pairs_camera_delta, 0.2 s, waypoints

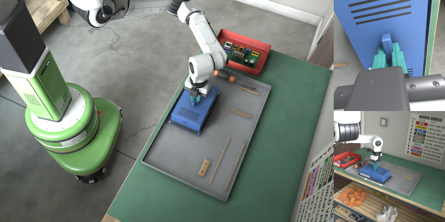R 123 -50 1316, 1 51 86, -90 -37 23, 14. Base. Camera 1187, -1 -51 -86

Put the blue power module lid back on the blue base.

position x=+0 y=+0 z=-1 rotation rx=+0.5 ry=+0.0 rz=+0.0 grip=+36 | base forward=+0 left=+0 turn_left=+0.0
